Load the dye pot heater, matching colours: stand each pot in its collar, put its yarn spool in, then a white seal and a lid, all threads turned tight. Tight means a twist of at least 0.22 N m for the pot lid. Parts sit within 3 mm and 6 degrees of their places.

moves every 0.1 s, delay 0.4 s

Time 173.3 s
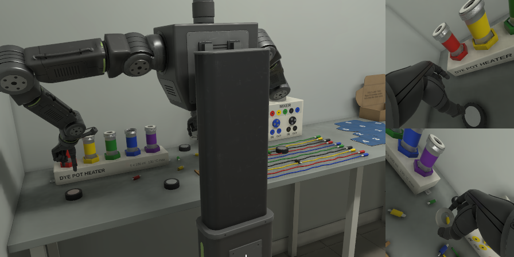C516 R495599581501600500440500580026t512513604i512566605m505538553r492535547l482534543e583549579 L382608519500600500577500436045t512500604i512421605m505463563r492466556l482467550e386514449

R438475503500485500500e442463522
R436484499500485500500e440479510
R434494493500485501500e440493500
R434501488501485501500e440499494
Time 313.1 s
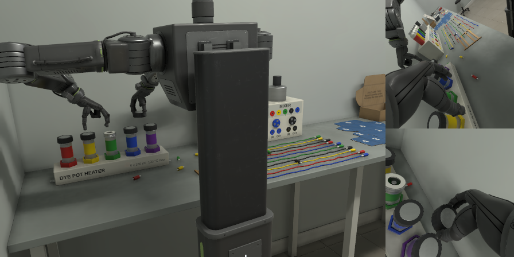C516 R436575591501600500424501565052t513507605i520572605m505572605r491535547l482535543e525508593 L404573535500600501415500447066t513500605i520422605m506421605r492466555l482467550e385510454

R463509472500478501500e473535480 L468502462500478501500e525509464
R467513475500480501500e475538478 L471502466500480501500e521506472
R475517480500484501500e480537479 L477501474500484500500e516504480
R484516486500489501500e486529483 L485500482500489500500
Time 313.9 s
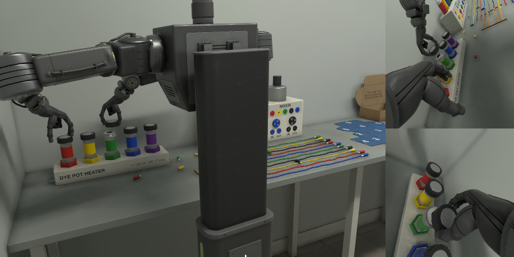C516 R410580572501600500402501519052t513507605i520572605m505572605r491535547l482535543e506521581 L382574510500600501453501412066t513500605i520422605m506421605r492466555l482467550e401515426

Rt499518498i499491500
hold
L502499499
R503499499 L503499499
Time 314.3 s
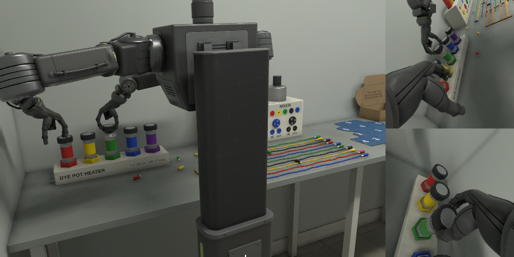C516 R408583570500600500401500514052t513507605i520572605m505572605r491535547l482535543e505526578 L379575507500600500458500409066t513500605i520422605m506421605r492466555l482467550e402515424

hold
hold
hold
hold
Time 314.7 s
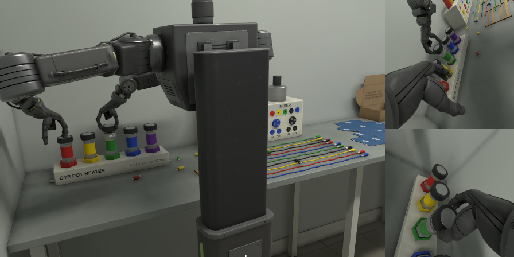C516 R408583570500600500401500514052t512507604i520572605m505572605r491535547l482535543e505526578 L379575507500600500457500409066t513500605i520422605m506421605r492466555l482467550e402515424

R501501499
R501504498t502519498e498508496
R501506498e499512495 L502499500
R502506499499501500500e498514495
R502506500500508500500
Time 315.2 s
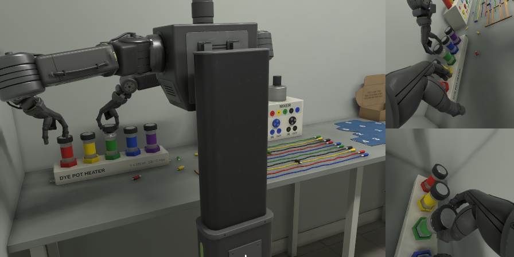C516 R408583570500600500401500514052t511507604i520572605m505572605r491535547l482535543e505526579 L380575507500600500457500409066t513500605i520422605m506421605r492466555l482467550e403515424

R502505500500515500500e497511494
R501504499500521500500e496513491
R501503499500524500500
R501501498500530500500
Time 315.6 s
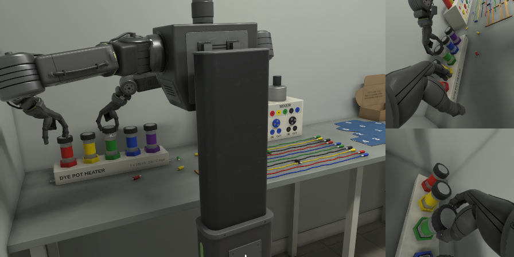C516 R408585570500600500401500514052t512507605i520572605m505572605r491535547l482535543e505529578 L380575507500600500457500409066t513500605i520422605m506421605r492466555l482467550e403515424

R501500499500536500500
R501499499500541500500
R501499499501540500500e478496478
R502499499501529500500
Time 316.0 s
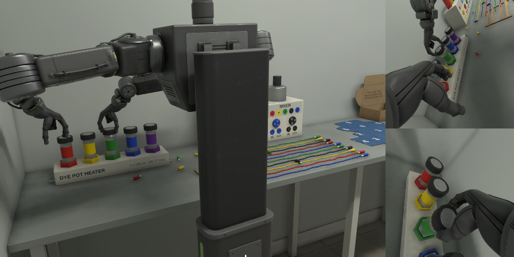C516 R408586570500600499405500531052t512507605i520572605m505572605r491535547l482535543e505533575 L380575507500600500457500410066t513500605i520422605m506421605r492466555l482467550e403516424

R502499499501516500500
R502499499
hold
hold
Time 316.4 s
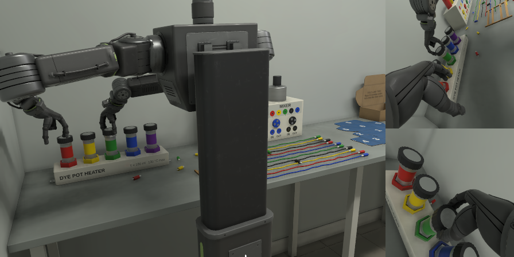C516 R408587570500600499425501566052t512507604i520572605m505572605r491535547l482535543e499535570 L380575507500600500457500409066t513500605i520422605m506421605r492466555l482467550e403516424

hold
R502499500500496500500t501509500i499496500m500494500
R503498500500491500500t499500500i500499500m500499500
R503498501500483500500t500499500i500501500m500501500
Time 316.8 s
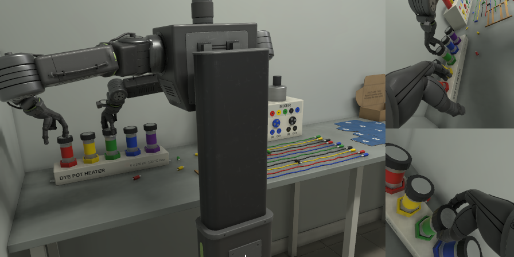C516 R408587570500600500440500580052t512507604i520572605m505572605r491535547l482535543e497533567 L380575507500600500457500409066t513500605i520422605m506421605r492466555l482467550e402516424

R502499500500475500500t499499500i500502500m500502500
R502499500500460500500t499499500i500502500m500502500
R502499500499446500500t499498500i500503500m500503500e519495520
R502499501499437500500t499497500i500503500
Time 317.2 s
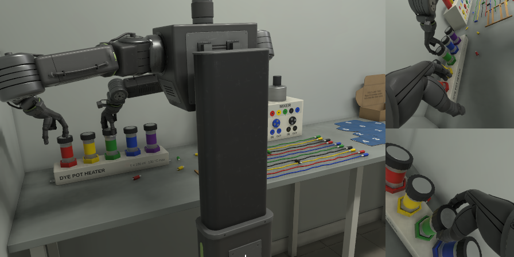C516 R408587570500600500438500579053t512506605i520572605m505572605r491535547l482535543e498533568 L380575507500600500457500410066t513500605i520422605m506421605r492466555l482467550e403516424

R502499501499435501500t500498500r500500501l500500501
R501498501500435501500t501499500r500498503l501498502
R500498500500437502500r500499505l500499503
R500498498499452502500r500499503
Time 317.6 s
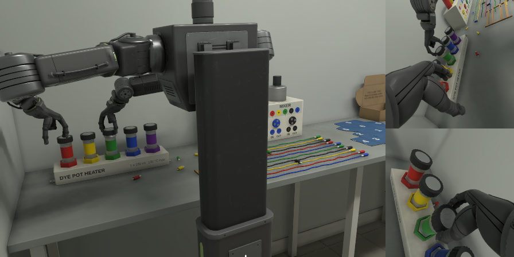C516 R408587570501600500416501554058t512504605i520574605m505574605r491535547l482535543e503533574 L380575507500600500457500409066t513500605i520422605m506421605r492466555l482467550e402516424

R501499497499472502500r500500502l500499505
R502499498r500500502
hold
Rr500500502
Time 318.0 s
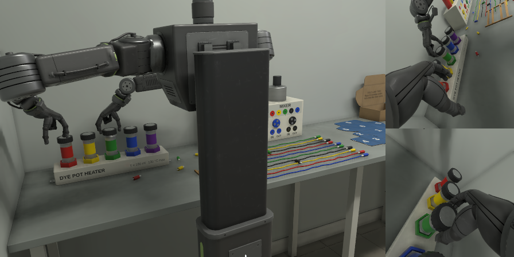C516 R408587571502600501404502473062t512502605i520577605m505576605r492534550l482533545e503533574 L380575507500600500457500409066t513500605i520422605m506421605r492466555l482467550e403516424

Rr500500502
R501499499500501500500t500504500i500496500m500496500r500500502
R501499499500504500500t500510500i500490500m500490500 L501499499
R502499499500508501500t500511500i500489500m500489500
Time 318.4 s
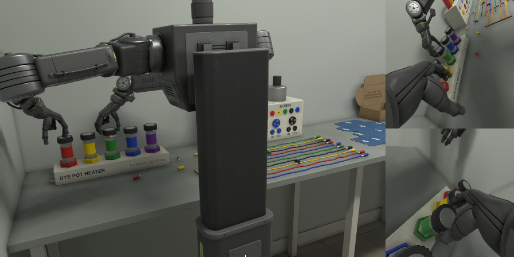C516 R408587570501600500413500451062t512502605i520577605m505576605r492534553l482532549e500533570 L380575507500600500457500409066t513500605i520422605m506421605r492466555l482467550e403516424

R503499500500510501500t501504500i500499500m500499500
R503499500500512501500t502511500i499498500m500498499r500500498l501501499
R503499499500516500500t503519499i499494500m500494498l501500498
R502499499500525500500i499492500m500492499r500500497
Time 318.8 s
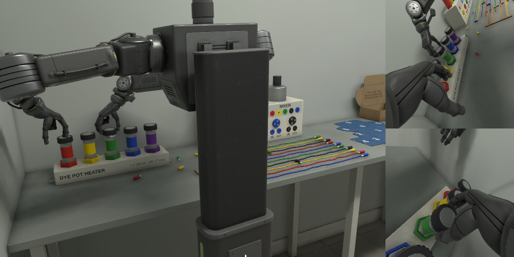C516 R408587570501600500412501452055t512505605i520573605m505573605r492534555l482532550e500533570 L380575507500600500457500410066t513500605i520422605m506421605r492466555l482467550e403516424

R502499498500539500500t502518498i499489499m500490498l500500498e511499510
R502500498500553500500r500500498l501500498
R501499498500562500500r500500498
R501499499500566501500r500500498l500500498
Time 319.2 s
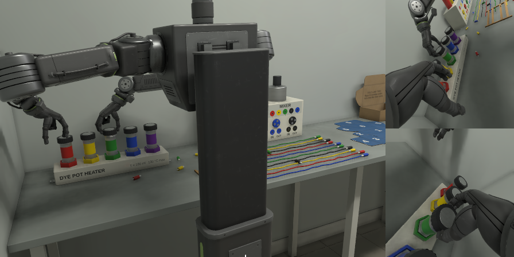C516 R408587570500600500407500464053t512507605i520573605m505572605r492534554l482533549e503534573 L380575507500600500457500410066t513500605i520422605m506421605r492466555l482467550e403516424

R501499499500568501500
R501499499501562501500i499490500m500491499r500500498l500500498e471500471
R501498499501542501500
hold
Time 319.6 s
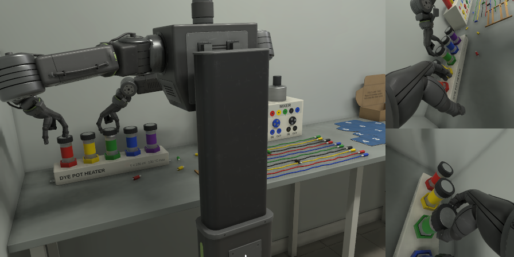C516 R408587570501600500401501516052t512507605i520572605m505572605r492534551l483533546e505533576 L380575507500600500457500409066t513500605i520422605m506421605r492466555l482467550e403516424

R502499500501507500500t503519498r500501498l500501499
hold
hold
hold
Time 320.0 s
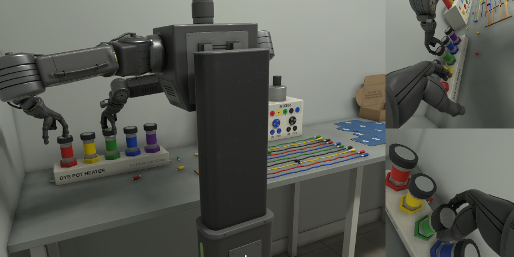C516 R408587570500600500435500576052t512507605i520572605m505571605r492534549l482533544e498534569 L380575507500600500457500410066t513500605i520422605m506421605r492466555l482467550e403516424

Rt502517499i499492500m500493499r500501500l500501500
Rt501507500i500497500m500497500
Rt500499500i500501500m500501500r500499500l500499500
Rt500499500i500501500m500501500r500499500l500499500
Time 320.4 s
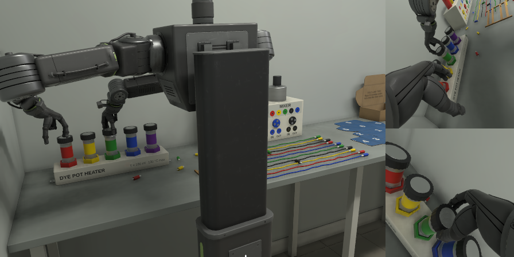C516 R408587570500600500440500580052t512506605i520572605m505571605r492535548l482534543e497534568 L380575507500600500457500410066t513500605i520422605m506421605r492466555l482467550e402516424

Rt500498500i500502500m500502500
Rt500498500i500502500m500502500
Rt500496500i500504500m500505500
Ri500504500m500505500r500500502l501500503
Rr500501504
Rr500500504l500499505
Ri500501500
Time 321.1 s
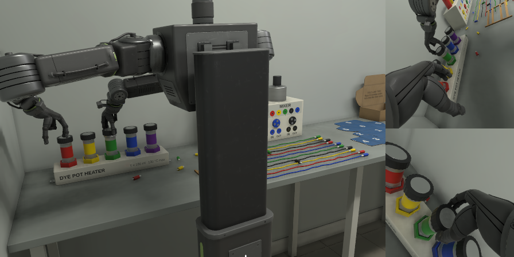C516 R408587570500600500440500580058t512503605i520574606m505574605r492534548l482533543e497534568 L380575507500600500457500410066t513500605i520422605m506421605r492466555l482467550e403516424

R502493499r500500502l500500503
R503486500
R509479501500498500500r500500502
R516476502500496500500l500500501e513485520
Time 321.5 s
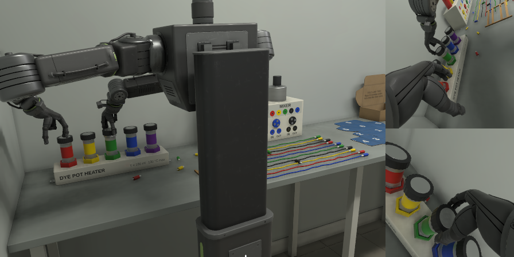C516 R408587570500600500440500580065t512500605i520578606m505578605r492534552l482533547e497534568 L380575507500600500457500409066t513500605i520422605m506421605r492466555l482467550e403516424

R530478503500493500500r500500502e524481531
R544482505500490500500e539482539
R556486507500487500500r500500501e551482543
R562489508500486500500e556474542
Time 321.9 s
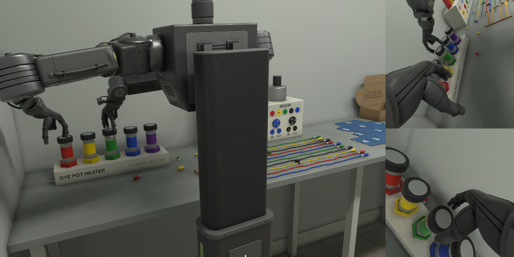C516 R409584571500600500439500580066t512500605i520578606m505578605r492534553l482533549e498532569 L380575507500600500457500410066t513500605i520422605m506421605r492466555l482467550e403516424

R563492507499486499500e554468536
R559495506499486499500e553471529
R549497505499488499500
R537499504499491499500
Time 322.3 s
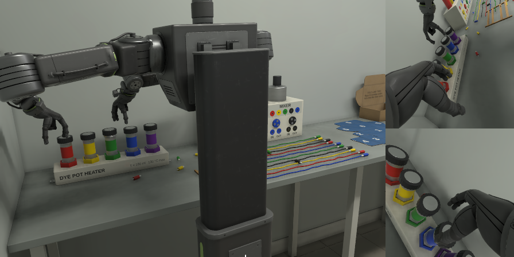C516 R423577573499600501430499571066t512500605i520578606m505578605r492534555l482533550e509527582 L380575507500600500457500410066t513500605i520422605m506421605r492466555l482467550e403516424

R523499502
hold
hold
hold
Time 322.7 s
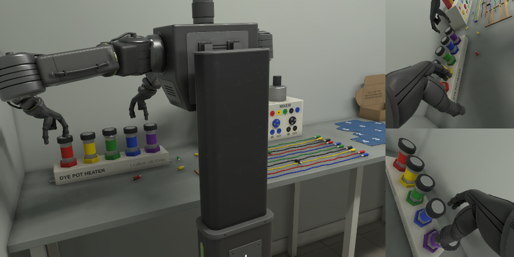C516 R440575576499600501421499561066t512500605i520578606m505578605r492534555l482533550e527518593 L380575507500600500457500410066t513500605i520422605m506421605r492466555l482467550e403516424

hold
hold
R503500501500497500500t501499500i500501500m500501500 L504499504501497500500t500501500i500499500m500499500
R503501503500493500500 L507498509501494500500
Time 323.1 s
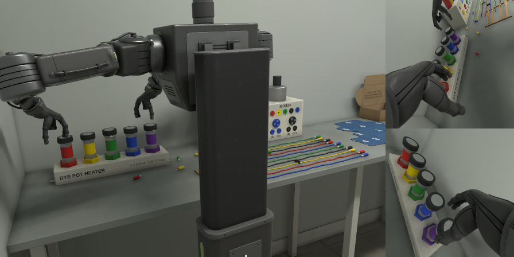C516 R445575576500600500418500558066t512500605i520578606m505578605r492534555l482533550e533517595 L380575507500600500457500410066t513500605i520422605m506421605r492466555l482467550e402516424

R504502506500488500500 L510499518500488501500i500499500
R505503508500484500500m500501500 L514498525500484501500
R506503510500480500500 L517498531500480500500
R506504511500478500500 L519498534500478500500
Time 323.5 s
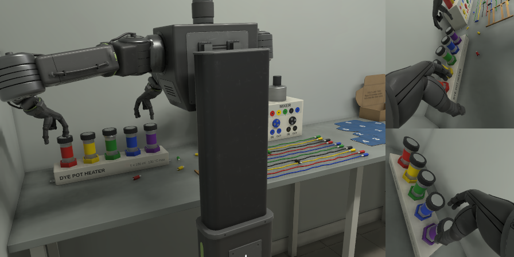C516 R445575577500600500417500556066t512500605i520579606m505579605r492534555l482533550e533517595 L380575508500600500459500409067t513500605i520421605m506421605r492466555l482467550e402516424

R506504511500477500500e513491503 L519498535500477500500
R506505511500476500500 L519499536501477500500
R506505511500476500500 L520499536501477500500
R506507511500477500500 L520500536501477500500
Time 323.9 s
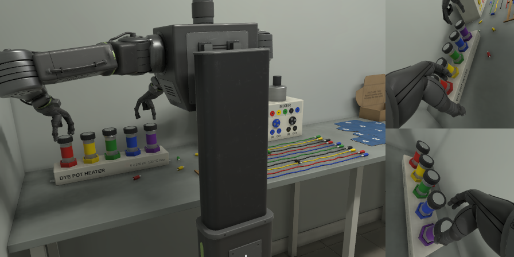C516 R446576579500600500408500540068t513499605i520579606m505580605r492534555l482533550e537516596 L384574516500600499477499403068t513501605i520421605m506420605r492466555l482467550e401514426

R506513511500478501500 L520500536501476500500
R506520510500480501500 L519501536501476500500
R504524507500485501500 L519501537501476500500
R503523504500490500500 L519502537501476500500
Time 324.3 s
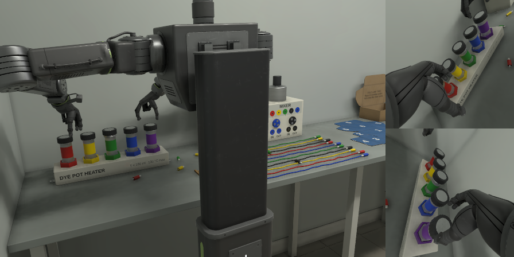C516 R448578583501600500401501513068t513499605i520579606m505580605r492534555l482533550e541514597 L389574529500600499503499400068t513501605i520421605m506420605r492466555l482467550e395512433

R502517501500486500500 L519502537501476501500
R502509500501478500500 L519503536501476501500
R502502500501464500500 L519504535501477501500e489495566
R502499500501452500500 L519505534501477500500
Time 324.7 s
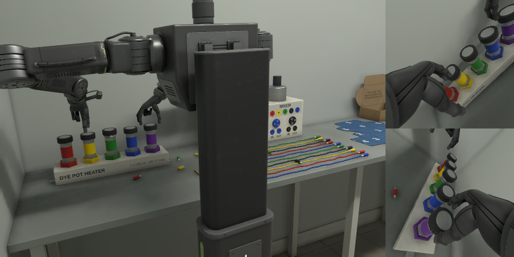C516 R449584586500600500400500493068t513499605i520579606m505580605r492534555l482533550e542515597 L394575540500600499527499404068t513501605i520421605m506420605r492466555l482467550e387511446

R502499499500443500500 L519505535501477500500
R501499498499438501500 L519506535501477500500
R500499497499437501500e447510483 L518511533500479500500e510503566
R500499497499439501500e439495480 L517516529500481500500e513501562
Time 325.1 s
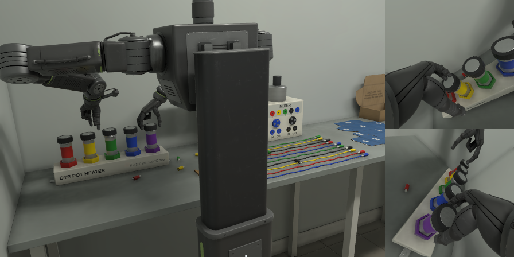C516 R449588587501600501407501464068t513499605i520579606m505580605r492534555l482533550e541520596 L401577554500600499555500416068t513501605i520421605m506420605r492466555l482467550e382510466

R501498497499455500500 L512521520500486500500e513503547
R501497499500475500500 L507521511e510506530
R502498499 L504516503e505505514
Le502505505
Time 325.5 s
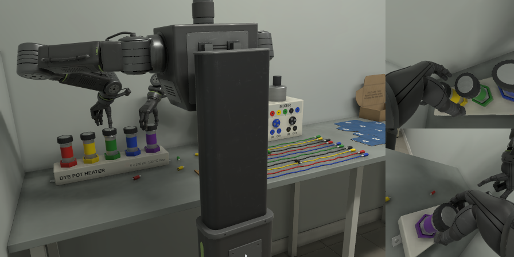C516 R449588587500600500453500412068t513499605i520579606m505580605r492534555l482533550e530528592 L406580566500600499575500433068t513501605i520421605m506420605r492466555l482467550e382510489

hold
hold
hold
hold
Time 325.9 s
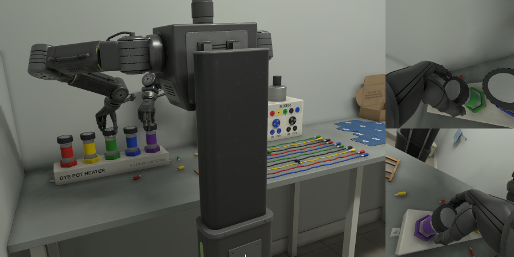C516 R449588587500600499481499402068t513499605i520579606m505580605r492534555l482533550e518525588 L408587570500600499581500441068t513501605i520421605m506420605r492466555l482467550e385511501

hold
R502499499500503500500t500502500i500499500m500498500e500496501 L501499499501503501500t500498500i500502500m500502500
R502499499500507500500t500507500i500493500m500493500e504494503 L501500499501506501500t500493500i500507500m500508500
R502499499500510500500t500512500i500489500m500488500 L501500499501509500500t500489500i500511500m500512500
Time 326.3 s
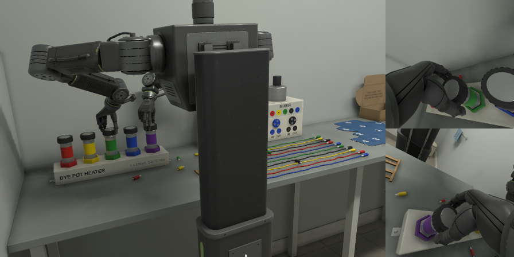C516 R449588587500600500481500402068t513499605i520579606m505580605r492534555l482533550e518525588 L408587570500600500580500441068t513501605i520421605m506420605r492466555l482467550e385512501

R502499498500511500500t500511500i500489500m500488500 L501500499500511500500t500489500i500511500m500512500
R502499499500515500500t499500500i500501500m500499500 L501499499500515500500t500501500i500499500m500500499
R502499499500521501500t501506500i499500500m500498499r500500499l501500499 L502499499500522500500t500494500i499501500m500502499r500500499l500500499
R502499500501533501500t502514500i499496500m500495499r500500497l501500498 L502499499500537500500t500486500i499505500m500505499r500500497l501500498e493492476
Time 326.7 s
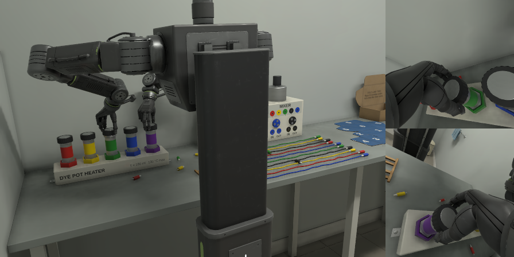C516 R449588587500600500478500402064t513501605i520577606m505578605r492534555l482533550e519524588 L408587570499600500579501439063t513499605i520423606m506423605r492466555l482467550e385512500

R502499500501545500500t503519499i499492500m500492499e535488514 L502499499500553500500t500482499i499509500m500508499
R502499499500553500500t502517499m500492499l500500498 L501500498500563500500m500508499l501500498
R501499499500555501500t502518498i499490499m500490498r499500498l500500498 L502500498500566499500t500483498i500510500m500510499r500500498l501500498
R501499499499548501500r499500498e514464507 L502500499501558499500r500500498e500478498
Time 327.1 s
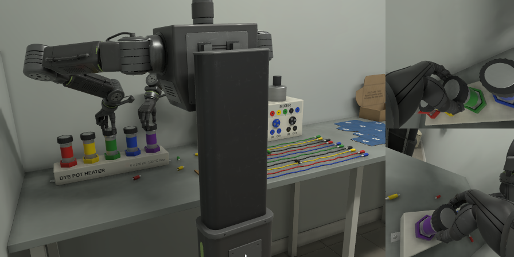C516 R449588587500600500459500409055t512506605i520573606m505573605r492534555l482533550e524523591 L408587570500600500564500423055t513495605i520427606m505427605r492466555l482467549e383512496

R501499499499539502500r500500498l501500498 L500499500501547499500r500500498l500500498e503480510
R501499499499532501500i499491500r500500498 L499499501501538500500i499510499r500500498l500500498e502494509
R501499499500529501500e475449491 L499499501501534500500
R502499499500527500500t502518498m499491499r500500498l500500498e471453487 L501499500501532500500r500499498l500499498
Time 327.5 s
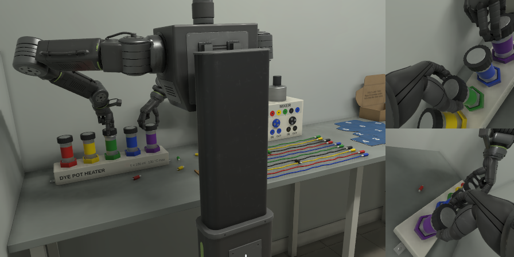C516 R449588587501600501419502441053t512508605i520573606m506573605r492534552l482533547e535518595 L408587570500600499508499400052t513492605i520427606m505427605r492466552l483467547e382507487

R502499497499524500500 L501499499501529500500
R501499497499522500500 L501499499500527500500
R501499498499521501500 L502499499500526500500
R502499500500521501500r500501499l500501499 L503499499500526500500t499483498r500499499l500499499
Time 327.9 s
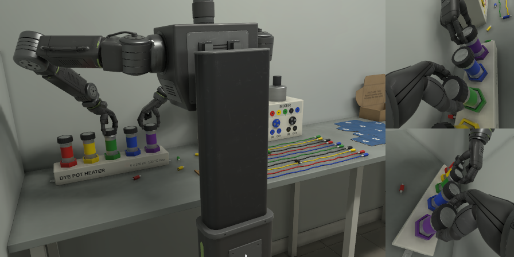C516 R449588587500600501401501484052t513507605i520573605m506572605r492534550l483533545e532502595 L408587570500600500455500411052t513493605i520428605m505428605r492467550l482467545e382503489

R502499500500524501500 L502499499500528500500
R501499499501535500500 L501499499500541500500e508511529
R501499499501542500500 L501499499500555500500
R501499500501534501500r499501499l500501500 L502499499500566500500r499499499
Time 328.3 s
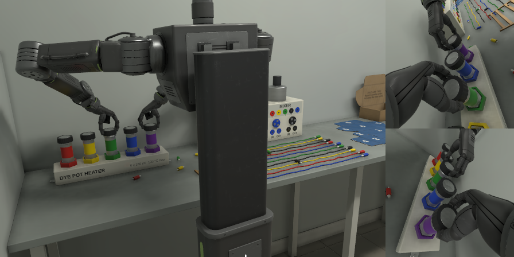C516 R449588587501600500400501509052t512507605i520572606m505572605r492534548l482533544e531499594 L408587570500600500429500429052t514493605i520428605m505428605r492466548l482466544e382509489

R501499500500519501500 L502499499500564500500e521509553
L502499499500545500500
L501498500500524500500
hold
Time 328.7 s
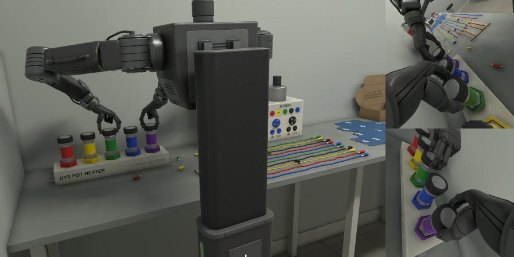C516 R449588587501600500411501546052t513507605i520573606m505572605r492535548l482534543e535508596 L408587570500600500404500472052t513493605i520428605m505428605r492465548l482465543e384513497

hold
hold
Ri499492500m500492499r500501500 L501499499500499501500i499508500
R501499499500496500500t501508500i500496500m500496500 L501499499500496501500t500492500i499504500m500504500
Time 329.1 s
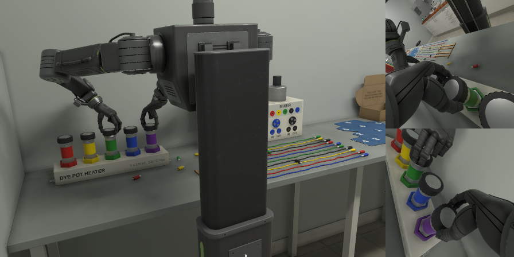C516 R449588587501600500416501555052t513507605i520572606m505572605r491536547l482535543e534512596 L408587570501600500402501521052t512493605i520428605m505428605r491464547l482465543e388516509

R501499499500491500500t500499500i501500500m500501500r500499500 L501499499500491500500t500501500i500499500m500500501
R501499499500484500500i500501500r500499500 L501499499500484500500m500499500
R502499499500476500500t500498500i500502500m500502500e504488502 L501499499500475500500t500502500i500498500m500499500
R502499499500466500500t500498500i500502500m500502500 L501499499500463500500t500502500i500498500m500498499
R502500498500458500500t500497500i500502500m500503500 L501499499500452500500t500503500i500497500m500497500
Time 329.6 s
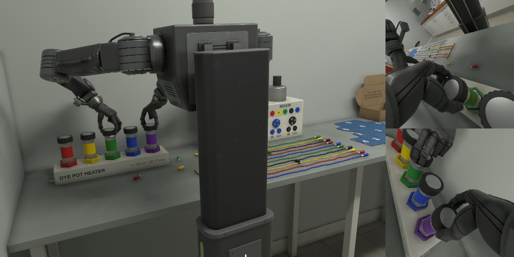C516 R449588587501600500416501554053t513507605i520573606m505572605r491536547l482535543e534512596 L408587570501600500402500521053t512493605i520428605m505428605r491464547l482465543e388515510

R502499499500457500500i500502500e488473496 L502499498500449500500e487491464
R500498501500461501500i500501500e496493498 L502498498500452499500m500498500r500500501l500500501
R499497501500465502500 L502498499501457499500r500501503l500501503e493488476
R501498500500467502500i500499500r500500501l500499501e517543504 L502499500501459500500t501501500i499500500
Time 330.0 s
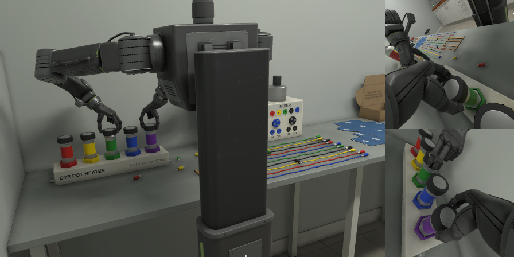C516 R449588587501600500405501532058t514505605i520575606m505575605r491535547l482535543e535508596 L408587570500600500400500495057t512496605i521426605m505426606r491464547l482465543e386515504

R503498499500467501500t499500500r500498502l500499503 L502499500500461500500r500502505l501502505
R504501499500467500500r500499505 L502500499500461500500r500500503l500500503e499479493
R503501499500467500500m501500500l501499505 L502499498500462500500r500500503e500483496
R501500498499467501500r500500503 L502498498500462500500r500500502l500500501e499493493
